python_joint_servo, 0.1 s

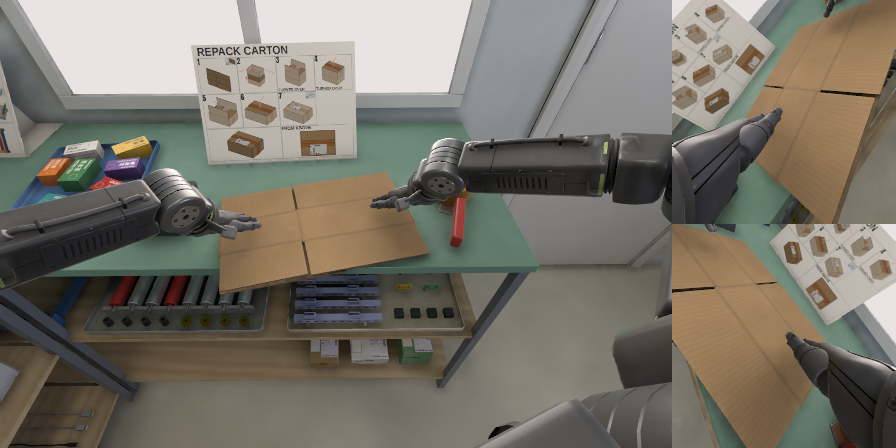R joints 101 67 -122 105 69 -46 43, 515 -325 874, -17 -1 -99, 98 9 -17, 24, tips 46 87 62, 22 121 81, 3 126 89, -15 121 82, -33 101 75. L joints 88 21 -105 83 75 -51 34, 573 13 874, -14 10 -99, -81 57 17, 25, tips 47 -87 62, 22 -121 81, 3 -128 86, -15 -122 82, -34 -103 71. Torso joints 702. Base. Head -21 46. Camera 129 -31 1373, 64 -25 -73, -36 -93 0
right.servo_j([1.767, 1.163, -2.126, 1.829, 1.202, -0.806, 0.756])
right.gripper.move(0.024)
right.move_thumb(0.046, 0.087, 0.062)
right.move_index(0.022, 0.121, 0.081)
right.move_middle(0.003, 0.126, 0.089)
right.move_ring(-0.015, 0.121, 0.082)
right.move_little(-0.033, 0.101, 0.075)
left.servo_j([1.537, 0.371, -1.831, 1.445, 1.305, -0.882, 0.592])
left.gripper.move(0.025)
left.move_thumb(0.047, -0.087, 0.062)
left.move_index(0.022, -0.121, 0.081)
left.move_middle(0.003, -0.128, 0.086)
left.move_ring(-0.015, -0.122, 0.082)
left.move_little(-0.034, -0.103, 0.071)
torso.move(0.702)
base.move(0.000, 0.000, 0.000)
head.move(-0.373, 0.810)

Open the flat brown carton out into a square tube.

right.servo_j([1.702, 1.143, -2.136, 1.799, 1.149, -0.747, 0.791])
right.move_thumb(0.047, 0.087, 0.062)
right.move_index(0.022, 0.122, 0.079)
right.move_middle(0.003, 0.129, 0.085)
right.move_ring(-0.015, 0.121, 0.083)
right.move_little(-0.033, 0.101, 0.074)
left.servo_j([1.489, 0.360, -1.847, 1.420, 1.262, -0.844, 0.604])
left.move_little(-0.034, -0.103, 0.072)
